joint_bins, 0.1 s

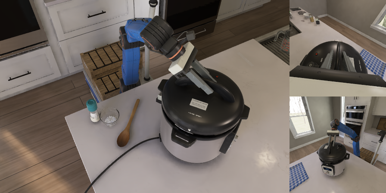R joints 12 11 47 37 83 -40, 971 -56 373, 64 48 -60, 60 -80 0, 36. Camera 1383 -548 1056, -55 30 -78, 48 88 0

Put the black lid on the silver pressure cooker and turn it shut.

128 128 128 128 128 128 1
